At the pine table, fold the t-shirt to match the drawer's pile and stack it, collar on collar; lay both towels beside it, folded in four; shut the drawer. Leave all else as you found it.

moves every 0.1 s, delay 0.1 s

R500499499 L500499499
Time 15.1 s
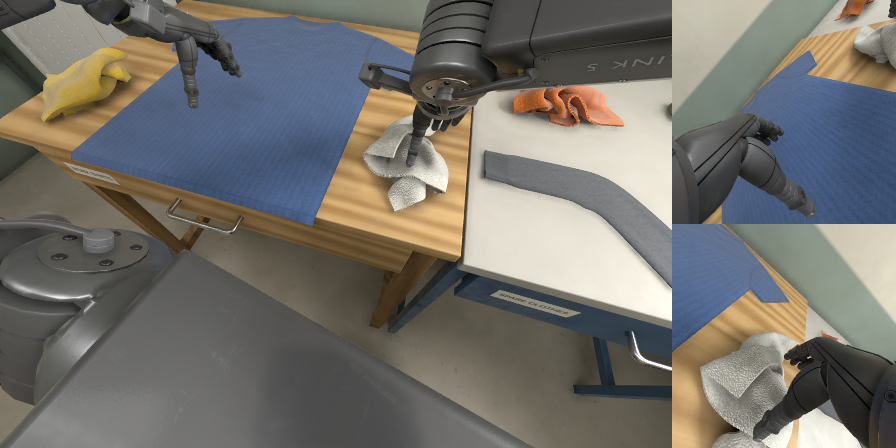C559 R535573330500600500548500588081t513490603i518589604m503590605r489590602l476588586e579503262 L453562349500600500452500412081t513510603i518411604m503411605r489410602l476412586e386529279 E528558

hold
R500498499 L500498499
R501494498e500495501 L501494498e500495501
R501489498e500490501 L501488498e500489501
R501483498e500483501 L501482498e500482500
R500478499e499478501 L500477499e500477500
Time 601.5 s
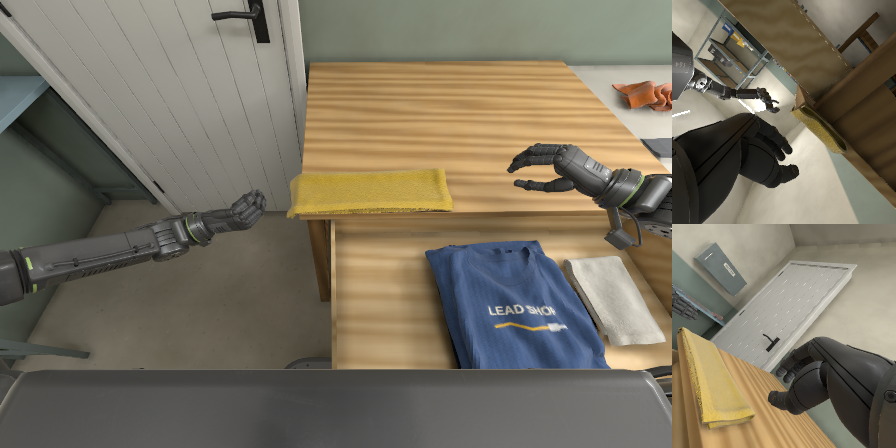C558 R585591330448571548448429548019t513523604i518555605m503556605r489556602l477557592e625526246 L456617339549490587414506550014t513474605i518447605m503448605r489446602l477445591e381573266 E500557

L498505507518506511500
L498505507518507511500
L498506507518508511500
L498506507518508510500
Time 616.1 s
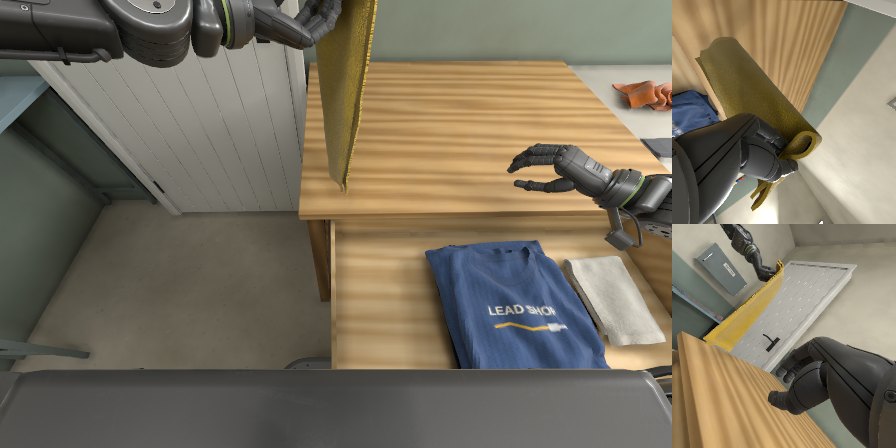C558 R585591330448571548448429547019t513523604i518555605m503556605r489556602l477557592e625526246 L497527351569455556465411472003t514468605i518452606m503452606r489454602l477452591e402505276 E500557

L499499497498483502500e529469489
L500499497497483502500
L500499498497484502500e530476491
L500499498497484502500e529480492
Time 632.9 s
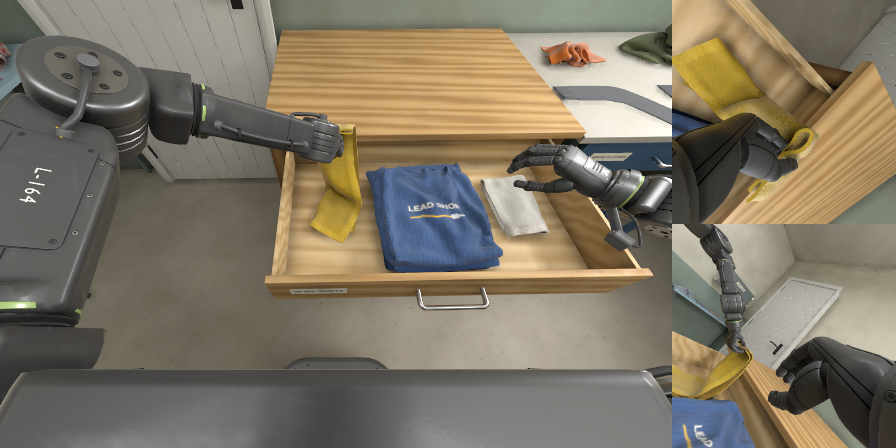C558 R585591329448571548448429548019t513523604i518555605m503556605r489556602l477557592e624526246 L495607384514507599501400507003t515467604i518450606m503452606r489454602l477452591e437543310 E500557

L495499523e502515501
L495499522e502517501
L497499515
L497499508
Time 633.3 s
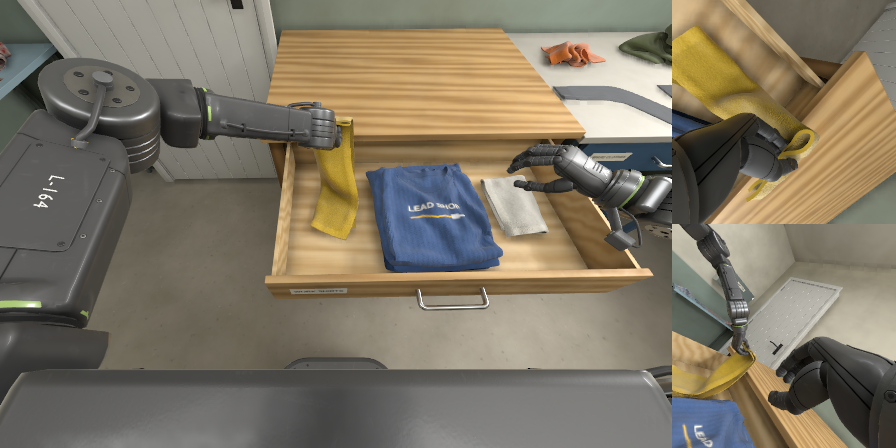C558 R585591329448571548448429547019t513523604i518555605m503556605r489556602l477557592e625526246 L494607391514507599501400507003t515467604i518450606m503452606r489454602l477452591e437548310 E500557

hold
hold
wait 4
L501506496500501499500
L502512493
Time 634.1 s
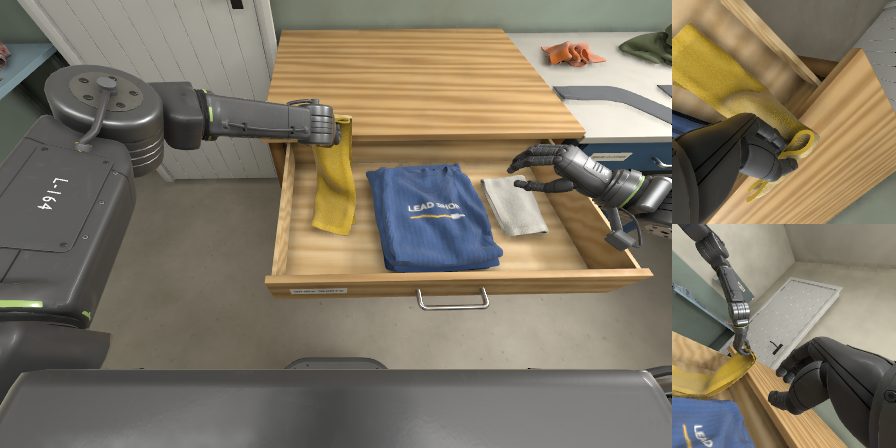C558 R585591329448571548448429547019t513523604i518555605m503556605r489556602l477557592e624526246 L494607393514507599501400507003t515467604i518450606m503452606r489454602l477452591e437549310 E500557

L503517490500502500500
L503517487
L503515482499502500500
L502512476497502500500
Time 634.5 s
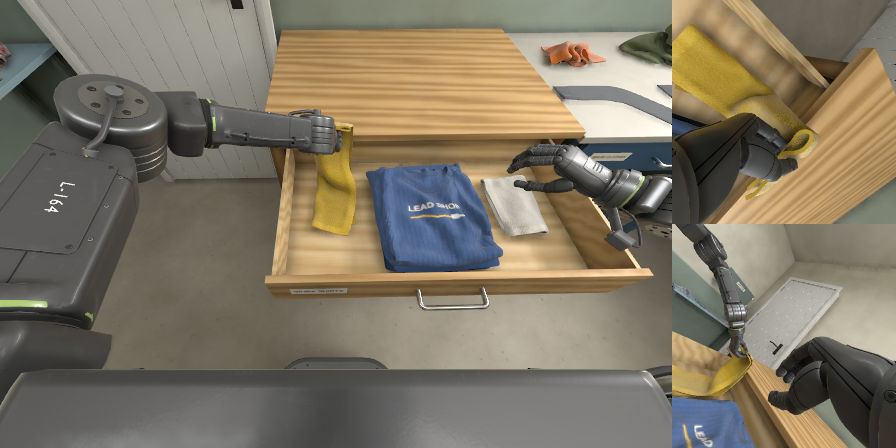C558 R585591329448571548448429548019t513523604i518555605m503556605r489556602l477557592e624526246 L495611390515507599501400507003t515467604i518450606m503452606r489454602l477452591e437552310 E500557

L502510472496501500500
L502508470496501501500
L502509470496501501500
L501510471495502501500
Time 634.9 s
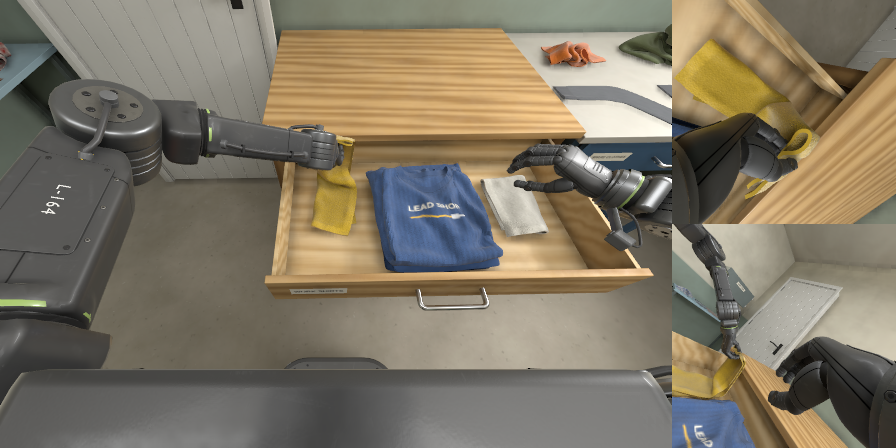C558 R585591329448571548448429547019t513523604i518555605m503556605r489556602l477557592e625526246 L496616382517511598502401510003t515467604i518450606m503451606r489454602l477452591e435553310 E500557

L500511472495501501500
L500512473495501501500
L501513474495501501500
L501514475495501501500
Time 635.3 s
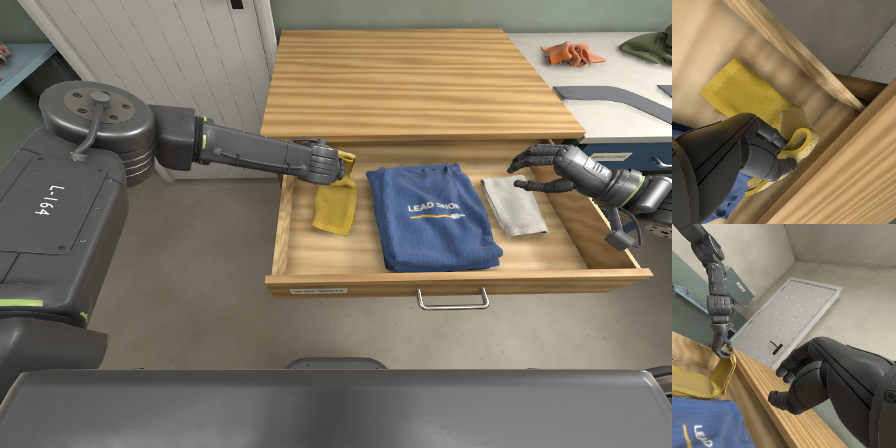C558 R585591329448571548448429547019t513523604i518555605m503556605r489556602l477557592e625526246 L497619373518516597503401516003t515466604i518450606m503451606r489454602l477452591e432553310 E500557

L501515476495500501500
L501516477495500501500
L500518478495500501500
L500519479495500501500
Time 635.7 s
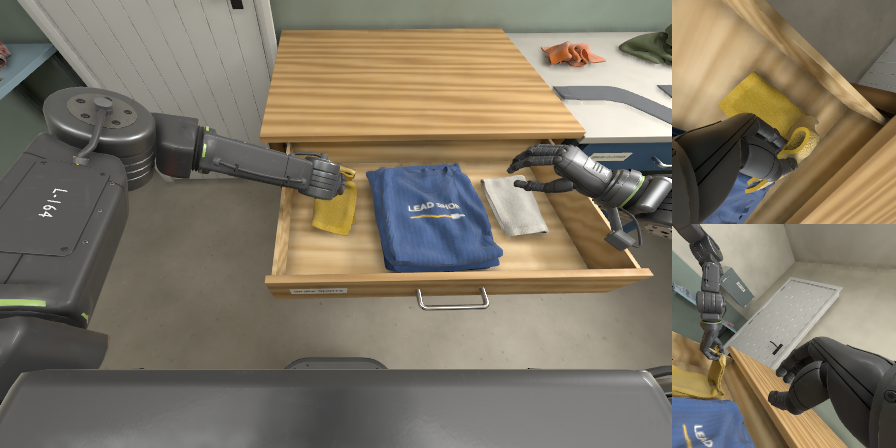C558 R585591329448571548448429547019t513523604i518555605m503556605r489556602l477557592e625526246 L497625365518522596505402521003t515466604i518450606m503451606r489454602l477452591e432555309 E500557

L500519480495500500500
L501520480494500500500
L501521480494500501500
L500522481493500501500
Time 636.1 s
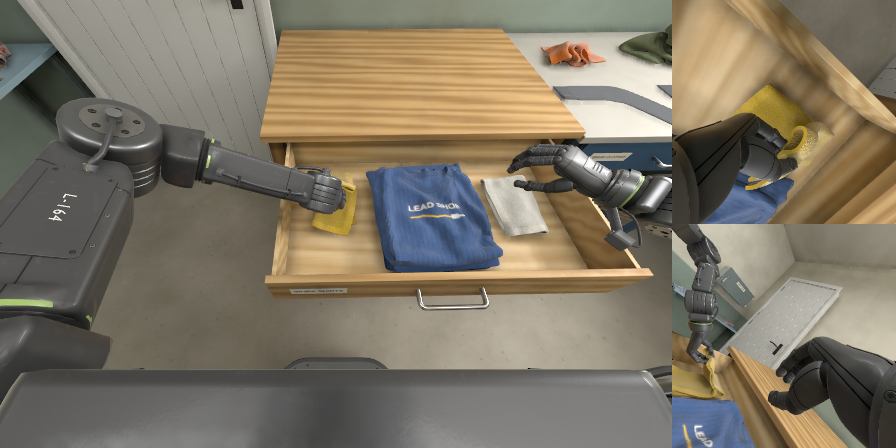C558 R585591329448571548448429547019t513523604i518555605m503556605r489556602l477557592e625526246 L497631359518527594505404527003t515466604i518450606m503451606r489454602l477452591e432558309 E500557

L500523481493500501500
L500523483493500501500e506509500
L500516487495500501500e505506500
L499509493e503503500
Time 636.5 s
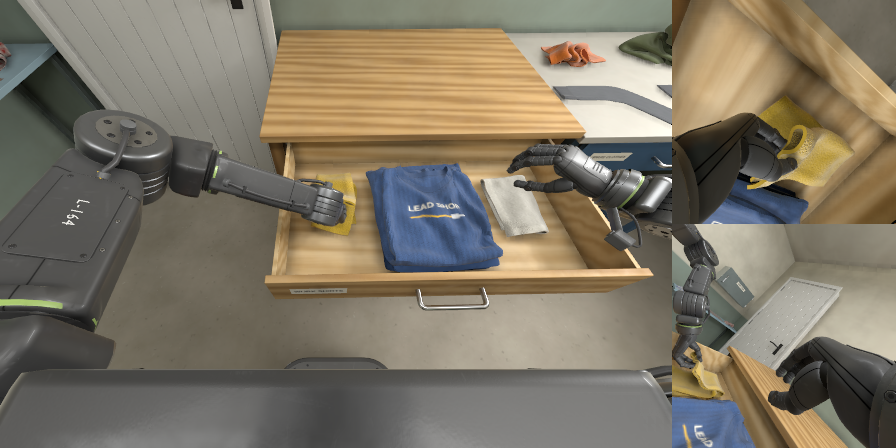C558 R585591329448571548448429547019t513523604i518555605m503556605r489556602l477557592e625526246 L498639353518535592507406534003t515466604i518450606m503451606r489454602l477452591e434562309 E500557

Le501501500
hold
hold
hold
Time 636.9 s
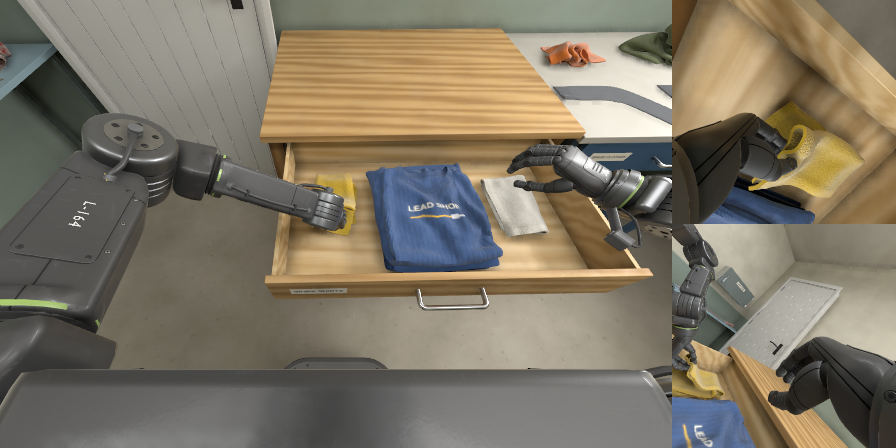C558 R585591329448571548448429547019t513523604i518555605m503556605r489556602l477557592e625526246 L498642351518537591507407537003t515466604i518450606m503451606r489454602l477452591e434562309 E500557

L500503497498500500500
L500508495496500501500
L500511493495500501500
L499512493495500501500
L499513493494500501500
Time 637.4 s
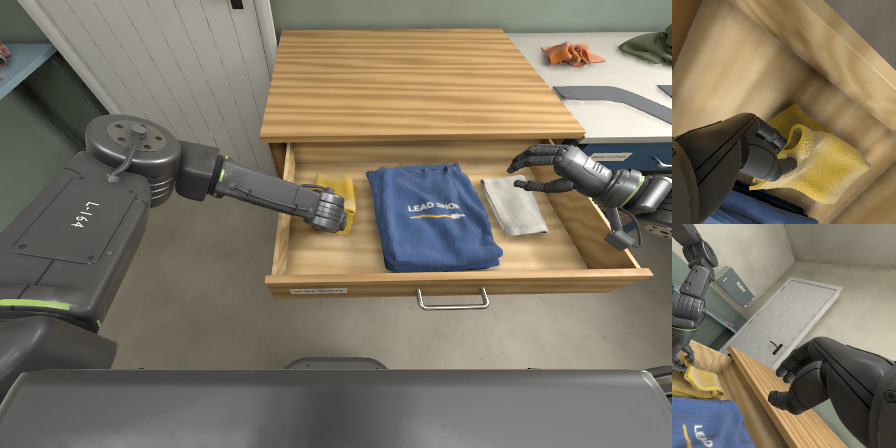C558 R585591329448571548448429547019t513523604i518555605m503556605r489556602l477557592e625526246 L498644350517540590508409540003t515466604i518450606m503451606r489454602l477452591e435563309 E500557

L499512494494500501500
L499509495
hold
hold
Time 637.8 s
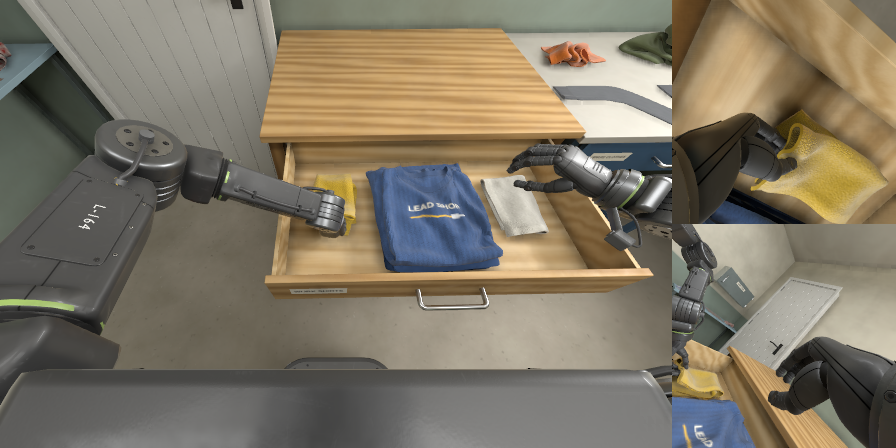C558 R585591329448571548448429547019t513523604i518555605m503556605r489556602l477557592e624526246 L498648348517546587509411545003t515466604i518450606m503451607r489454602l477452591e436565309 E500557

hold
hold
Lt497509501i499498499m500497499r500493500l500494500
Lt497517500i499492498m500490498r500488500l500489500
Lt497518500i499490498m500488498
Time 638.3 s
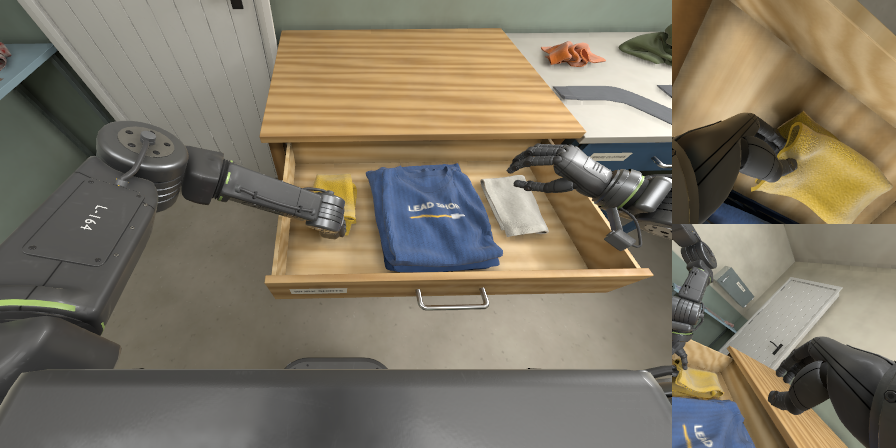C558 R585591329448571548448429547019t513523604i518555605m503556605r489556602l477557592e624526246 L498649348517547587509412546007t514469604i518449606m503450606r489451602l477449592e436565309 E500557

L499499499t499510499i500493499m500493499l500493500
Lt500501500i500498500m500498500
Li500501501m500501501
Lm500501501
L499499499
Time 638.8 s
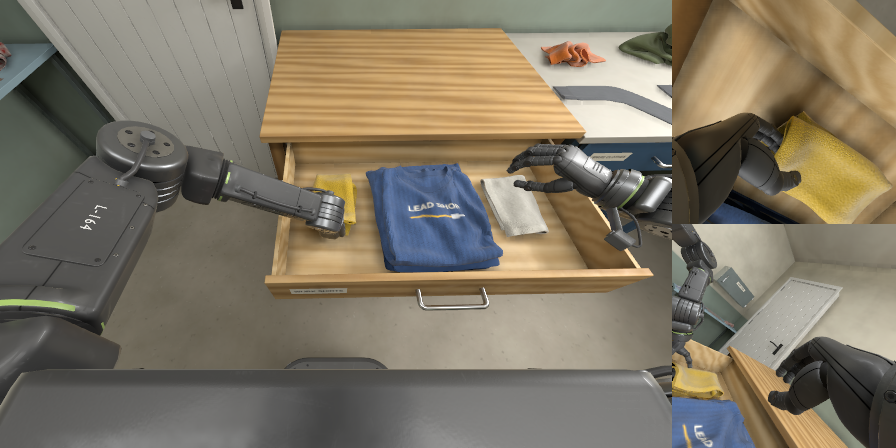C558 R585591329448571548448429547019t513523604i518555605m503556605r489556602l477557592e624526246 L498649348517547587509412546027t512481604i517441605m503441605r489442602l477440592e436565309 E500557

L499498499
Lt500499500
hold
L499499498
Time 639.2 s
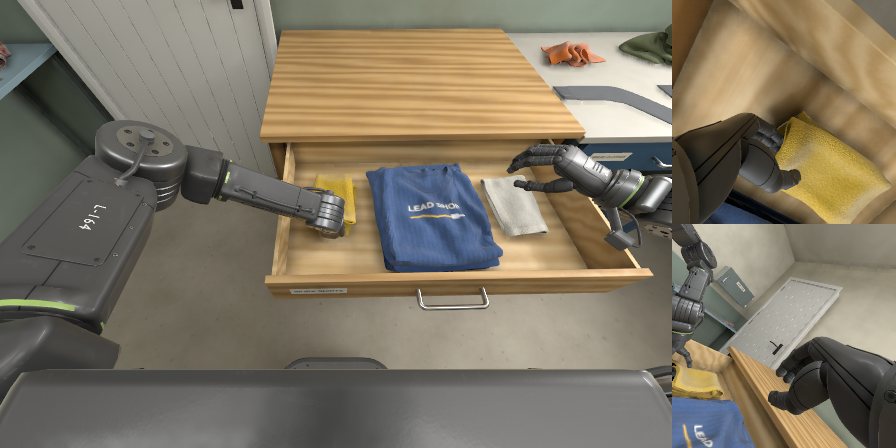C558 R585591329448571548448429547019t513523604i518555605m503556605r489556602l477557592e624526246 L498648348517547587509412546025t512479604i517442605m503442605r489442602l477440592e436565309 E500557

L499499496499501500500
L498499492498501501500
L498498489496502501500
L497498486496502501500
L497499485495502501500
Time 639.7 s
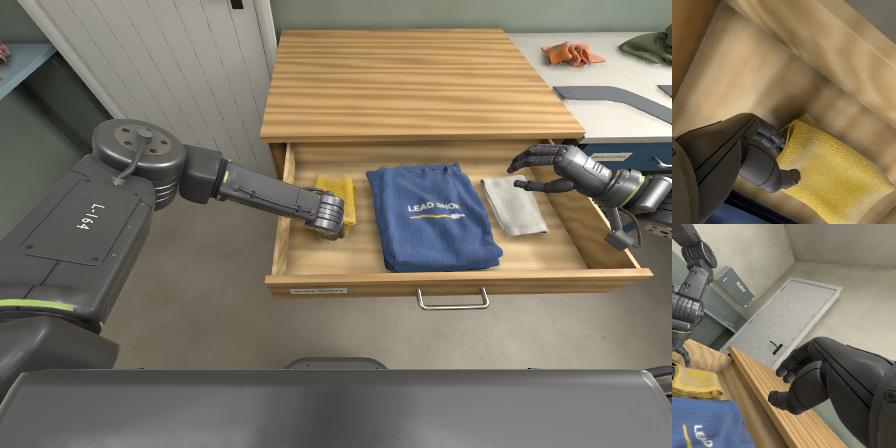C558 R585591329448571548448429547019t513523604i518555605m503556605r489556602l477557592e624526246 L497648346517549586510413547025t512479604i517442605m503442605r489442602l477440592e435564309 E500557

L497499486495502501500
L497498485495502501500
L497496484495502501500
L497494483495503501500
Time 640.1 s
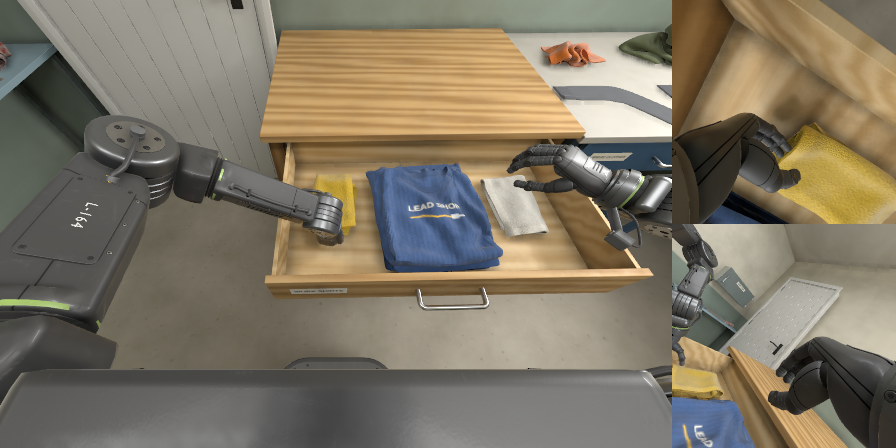C558 R585591329448571548448429547019t513523604i518555605m503556605r489556602l477557592e625526246 L497648341519553582512416552025t512479604i517442605m503442605r489442602l477440592e434563309 E500557

L497493483495503501500
L497493482495503501500
L497492482495503501500
L498493485496502501500
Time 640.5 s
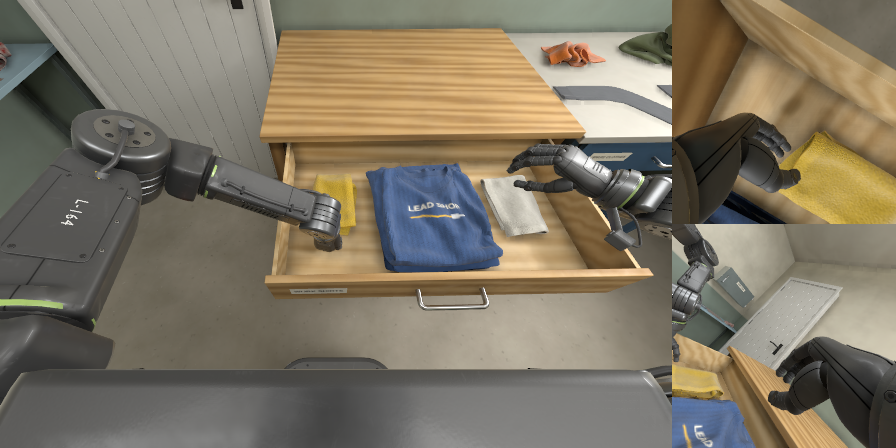C558 R585591329448571548448429547019t513523604i518555605m503556605r489556602l477557592e625526246 L496647336521558579515419556025t512479604i517442605m503442605r489442602l477440592e432561309 E500557

hold
hold
hold
hold
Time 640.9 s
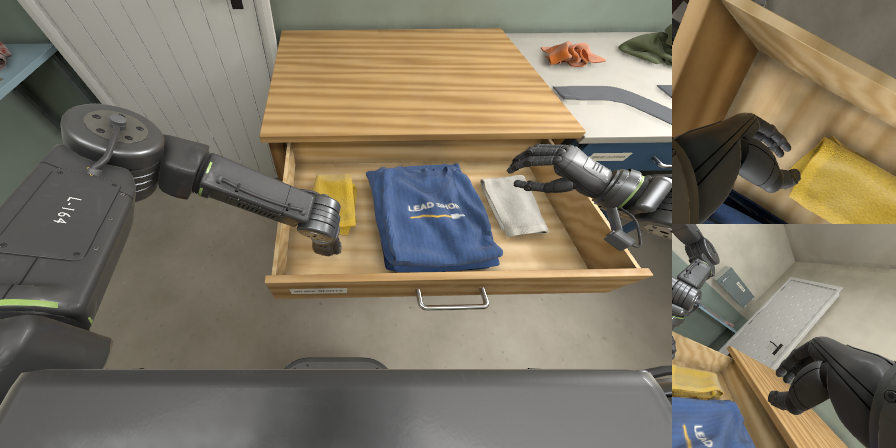C558 R585591330448571548448429547019t513523604i518555605m503556605r489556602l477557592e625526246 L496645332522561576517421559025t512479604i517442605m503442605r489442602l477440592e431559309 E500557

R502508487499505499500t500503500i500497500m500497500r500497500l500497500 L498486497502501499500
R504517475498510499500t500505500i500495500m500495500r500495500l500494500 L497472495504501499500e493479500
R506523466498513498500i500495500m500495500r500495500 L495461494505502498500e489473499
R507526463498514498500t500504500i500494500m500495500r500495500l500494500 L494457494506502498500e487471497
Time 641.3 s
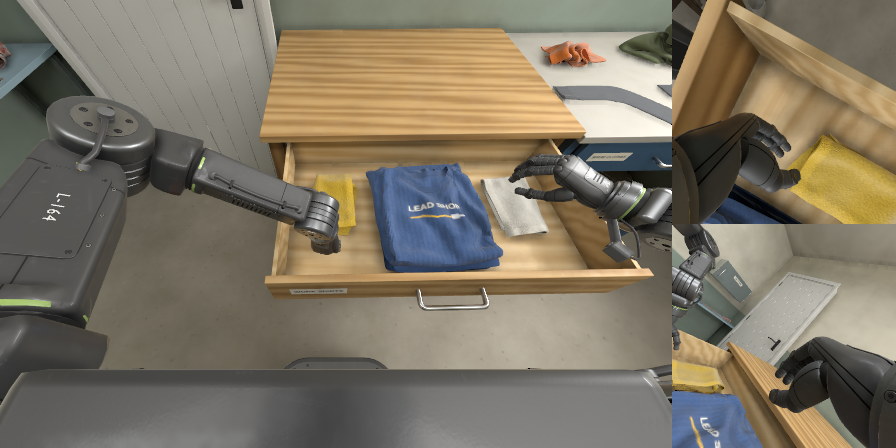C558 R586594325451571550451430552013t513527604i518552606m503552605r489552602l477553592e625526243 L495640331523559577517419557025t512479604i517442605m503442605r489442602l477440592e430557309 E500557

R507527463497514498500t500504500i500494500m500495500r500495500l500494500 L493457497507502498500e482474495
R507527463497515498500t500504500i500494500m500495500r500495500l500494500 L492456500508503498500e482474494
R507527463497515498500t500504500i500494500m500494500r500494500l500495499 L491456502508503497500
R506526463497514498500t500504500m500495500r500495500 L490455503508504497500
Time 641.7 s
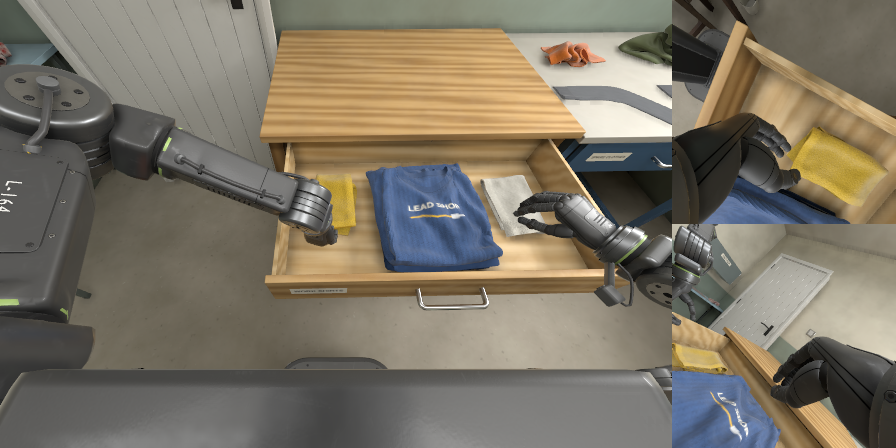C558 R589604314462574556459432561002t513531604i518545606m503546606r489547602l477546592e625526238 L493626331526552581516415550025t512479604i517442605m503442605r489442602l477440592e425548308 E500557

R506526464497513498500t500505500 L489456503509504497500
R505524464497512498500t500502499i500497499 L489456503509504497500
R505523465497511498500t501510496i499493497m500497498 L489455503509503497500
R504522465498511498500t502520491i498488495m501494497 L490458503508503497500
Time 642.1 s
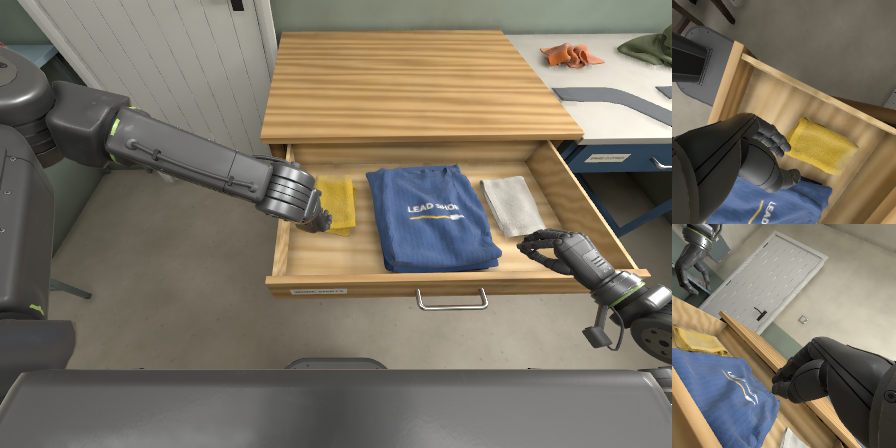C558 R592613302472576559468435569000t513534604i518543606m503542606r489542602l477544591e626527236 L490612332532543584515410541025t512479604i517442605m503442605r489442602l477440592e417540304 E500557

R504522465498511499500t502513495i499492497m500496498 L493470502506502498500
R504522465498510499500t501503499i501497499m500499500 L496483501
R504523468498510499500t501501500
R504525472499509499500t501501499i500497499
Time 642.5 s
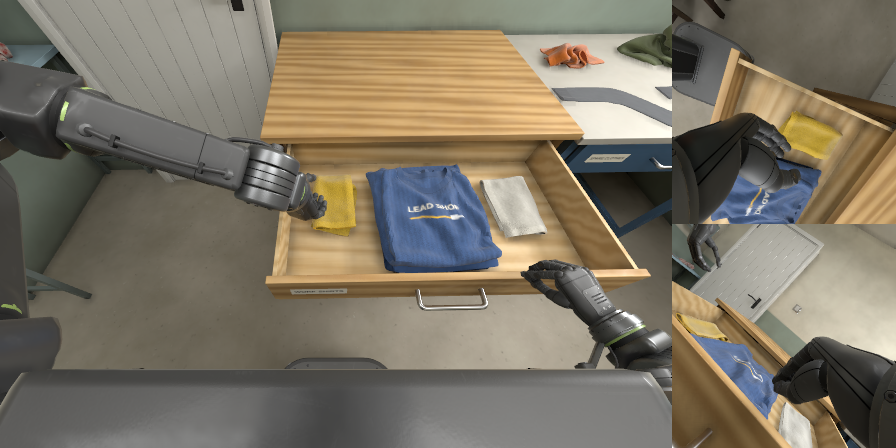C558 R593621291480577560476437573000t512536604i518543606m503541605r489542602l477544591e627531235 L488602333535538586514407535025t512479604i517442605m503442605r489442602l477440592e412535301 E500557

R503529478500507500500
R502533484501505500500
R502537490503504501500
R501539494504503501500
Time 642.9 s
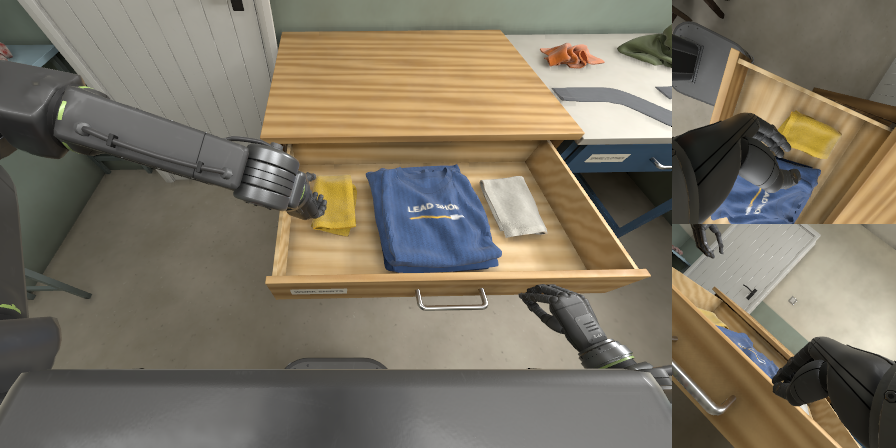C558 R595631284485577562481436575000t512535603i518543606m503541605r489542602l477544591e629540235 L488602333535537586514407535025t512479604i517442605m503442605r489442602l477440592e412534300 E500557

R501541496505502501500
R501541497505501501500
R501541497505501500500
R501539498504502500500
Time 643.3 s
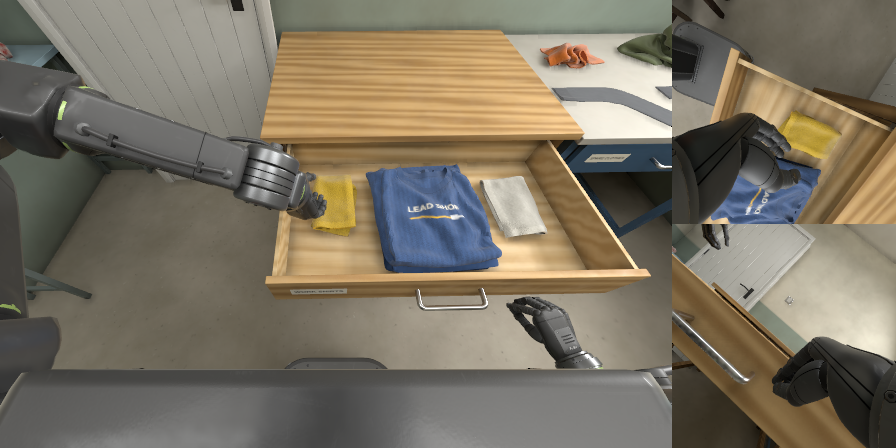C558 R596644283485573567484432571000t512535603i518542606m503541605r489542602l477544591e630556234 L488602333535537586514407535025t512479604i517442605m503442605r489442602l477440592e412534300 E500557

R500528498
R499515499501501500500
hold
hold
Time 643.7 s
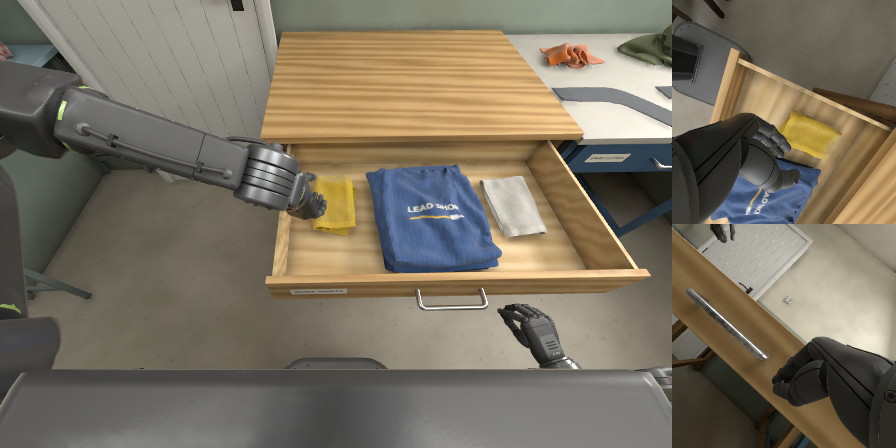C558 R596653283485571569485430569000t512535603i518542606m503541605r489542602l477544591e628568233 L488602333535537586514407535025t512479604i517442605m503442605r489442602l477440592e412534300 E500557

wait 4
R499498500t501504500i500497499
hold
hold
Rt501504499
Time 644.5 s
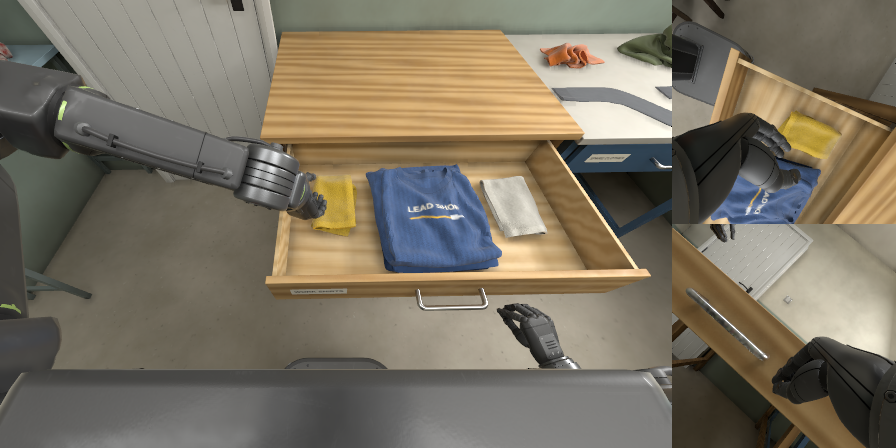C558 R596653283486571569485430570000t512535604i518543606m503541605r489542602l477544591e628568233 L488602333535537586514407535025t512479604i517442605m503442605r489442602l477440592e412534300 E500557

hold
Rt501503499
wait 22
Ri500497499
hold
hold
hold
Rt500502499
hold
Rt500503499
R500500502
R500500507
R499500511i499497499
R499499514
R499499514
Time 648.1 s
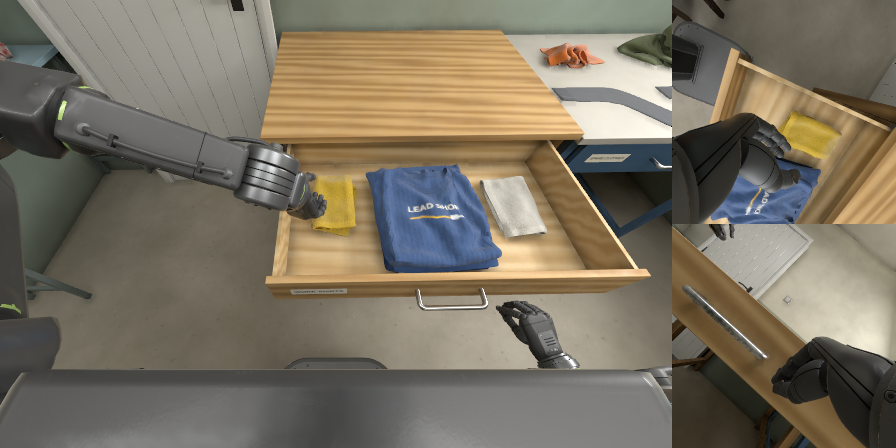C558 R596653285486571569485430569000t512535604i519543606m503541605r489542602l477544591e628568233 L488602333535537586514407535025t512479604i517442605m503442605r489442602l477440592e412534300 E500557

R499499515
R499500517
R499500520
R500500523
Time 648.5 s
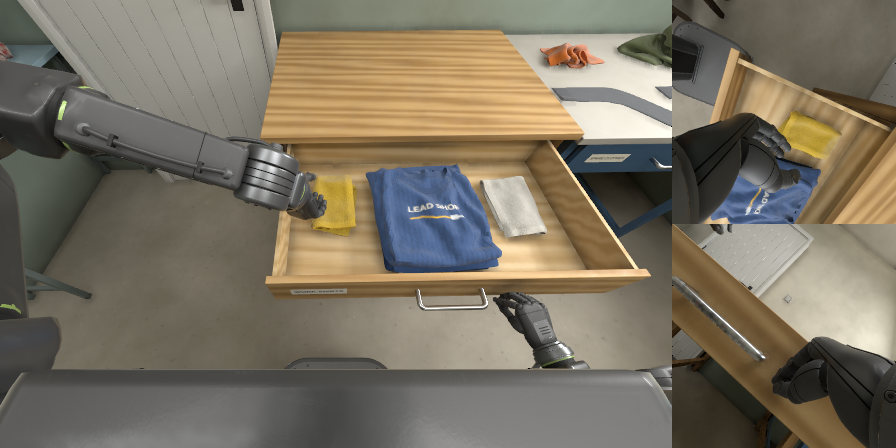C558 R596653290485571569485430569000t512535604i518542606m503541605r489542602l477544591e628569234 L488602333535537586514407535025t512479604i517442605m503442605r489442602l477440592e412534300 E500557

R500499525
R500499529m500502501
R500500533
R500500533t500504498
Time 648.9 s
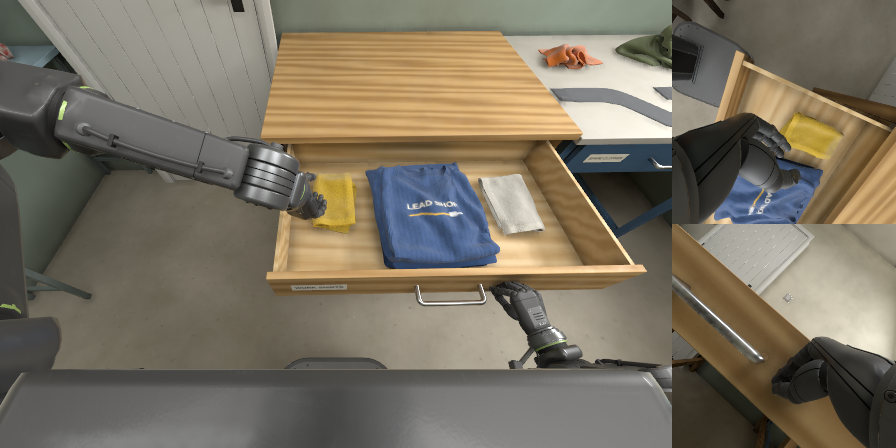C558 R596653298486571569485430569000t513534605i518542605m504536603r490537600l477544591e628570236 L488602334535537586514407534025t512479604i517442605m503442605r489442602l477440592e412535302 E500557

R500500532m499504502
R500500531
R500500531
R500500532
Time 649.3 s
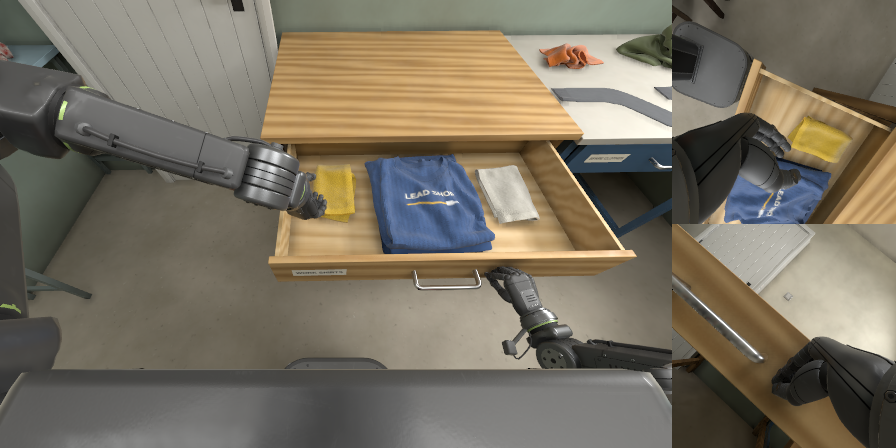C558 R596653307486571569485430569000t513534604i518542605m504536603r490537600l477544591e627572237 L488602334535537586514407535025t512479604i517442605m503442605r489442602l477440592e412535301 E500557

R500500532
R500500532
R501500531
R501500531
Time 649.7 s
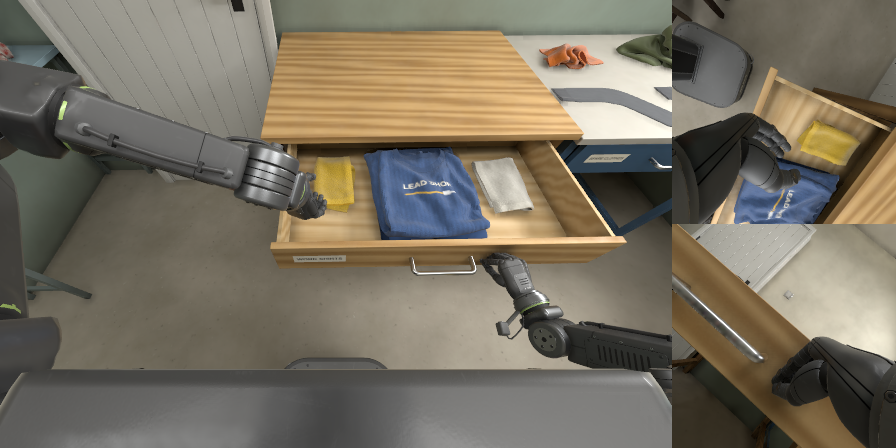C558 R596653316486571569485430569000t513534604i518542605m504536603r490537600l477544591e626575239 L488602334535537586514407534025t512479604i517442605m503442605r489442602l477440592e412535301 E500557

R501500531
R500500531
R500500531
R500500531m499505502
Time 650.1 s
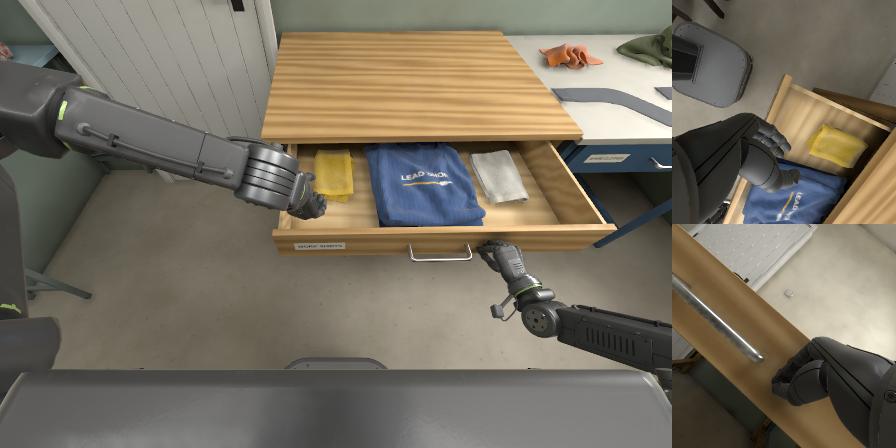C558 R596653325486571569485430569000t513534604i518542605m504536603r490537600l477544591e625578242 L488602334535537586514407534025t512479604i517442605m503442605r489442602l477440592e412535301 E500557

R501500532
R501500531
R501500531
R501500531
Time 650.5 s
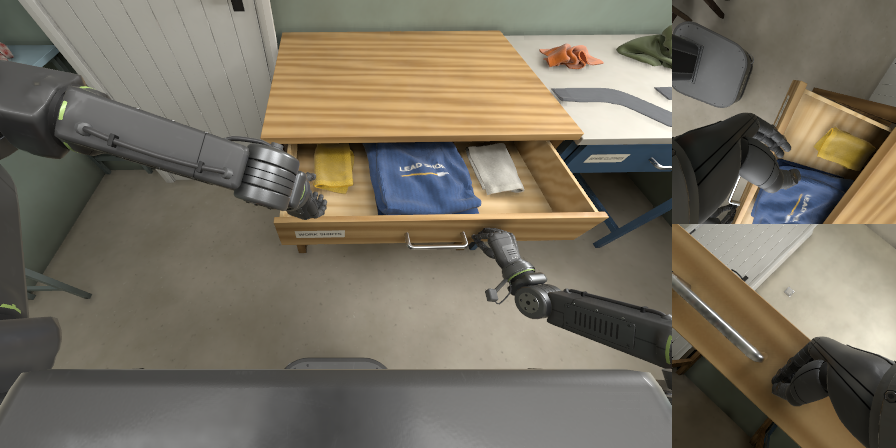C558 R596654334486571569485430569000t513534604i518542605m504536603r490537600l477544591e623582245 L488602334535537586514407535025t512479604i517442605m503442605r489442602l477440592e412535301 E500557

R501500531t501504499
R500499531e492509518
R500499531
R500499531
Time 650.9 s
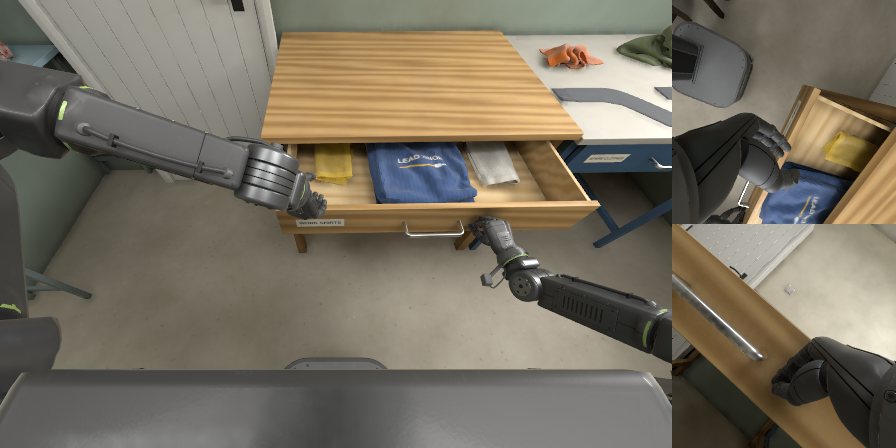C558 R596654343486571569485430569000t513534604i518542605m504536603r490537600l477544591e621585249 L488602334535537586514407535025t512479604i517442605m503442605r489442602l477440592e412535301 E500557

R501500531
R501500527
hold
R500499510
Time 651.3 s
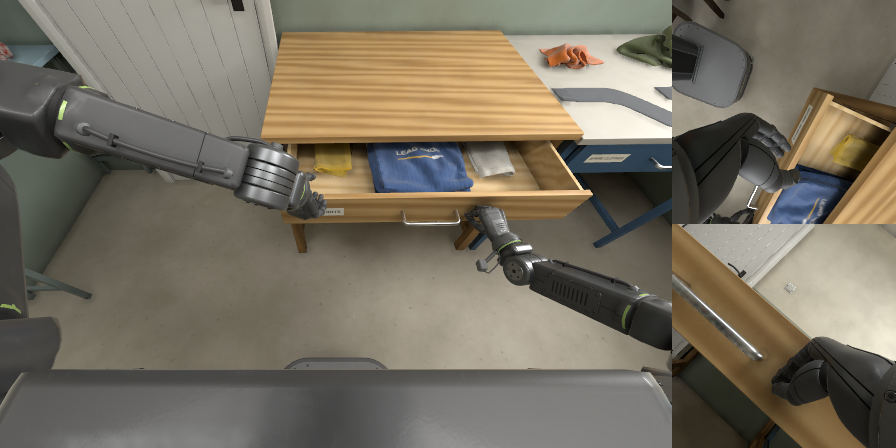C558 R596654351486571569485430569000t513534604i518542605m504536602r490537600l477544591e618588254 L488602334535537586514407535025t512479604i517442605m503442605r489442602l477440592e412535301 E500557

Rm500505502
hold
hold
R500499503
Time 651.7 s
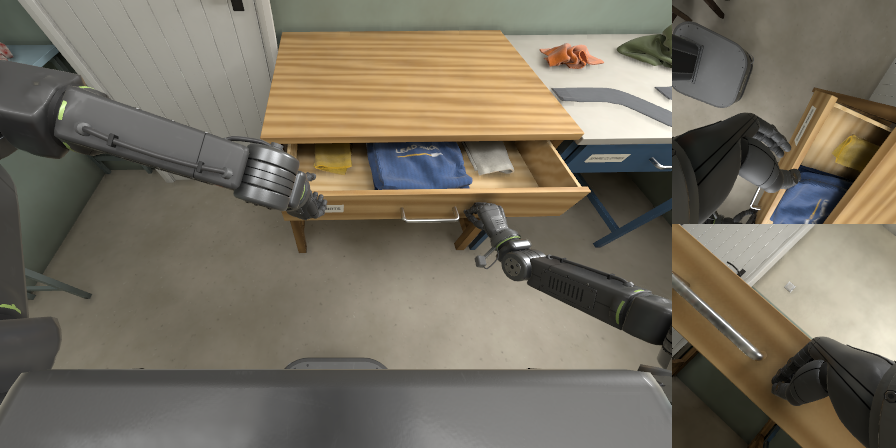C558 R596654353486571569485430569000t513534604i518542605m504536602r490537600l477544591e617588255 L488602333535537586514407535025t512479604i517442605m503442605r489442602l477440592e412535301 E500557

R500499502r499505502 B501500500
R500499501 B502500500
R500499499 B503500500
R500499498 B505500500
